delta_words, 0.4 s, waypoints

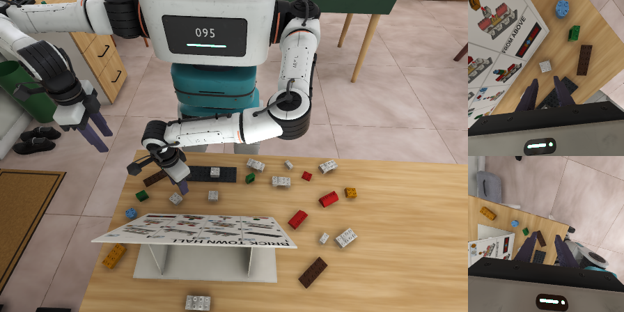R -379 524 408, 0 100 0, -10 0 100, 48. L -174 665 331, 0 100 1, -71 0 70, 41. Base. Camera 741, 1 83 56, 100 -1 0

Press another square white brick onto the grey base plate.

R right 0 tipaway 0 L left 23 down 10 near 19 tipnear 1 ccw 7 B500500500
